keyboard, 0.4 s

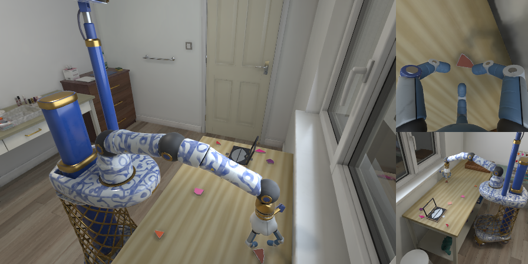R 227 737 474, 7 100 0, 5 -1 -100, 43, tips 0 -32 136, 25 14 132, -25 14 132. Base. Camera 809, 0 50 87, 100 0 0

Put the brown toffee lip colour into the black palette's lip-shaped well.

> d1 f23 s10 q2 j2 thumb 0 -2 -1 index 4 3 1 middle -4 3 1
